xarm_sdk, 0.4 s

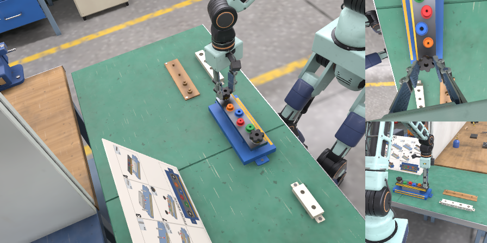R 475 -141 103, 0 0 -100, 100 -5 0, 37. Camera 927 397 841, -28 -56 -78, -79 59 -13
arm.set_servo_cartesian([475.3, -141.5, 103.3, -179.9, -0.1, 87.3])
arm.set_gripper_position(230)

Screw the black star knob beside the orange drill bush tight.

arm.set_servo_cartesian([474.4, -144.3, 103.3, -180.0, -0.1, 38.4])
arm.set_gripper_position(1)
